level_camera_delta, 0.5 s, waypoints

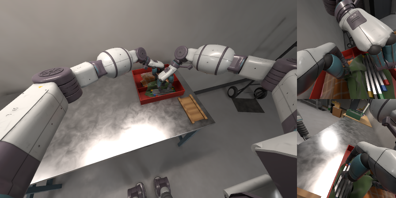R 116 579 500, 5 98 -21, -96 -1 -27, 20, tips 22 30 153, 22 86 155, 9 55 93. L 87 582 626, 18 98 -7, -90 14 -42, 0, tips 20 -48 151, 25 -66 153, 8 -56 79. Base. Head -14 54. Camera 673, 0 81 58, 100 0 0

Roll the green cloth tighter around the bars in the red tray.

R489524497499499500499t500500500i500500501m500500500 L500501500499505500500t505472488i505526488m500500500 B500500500 E501500
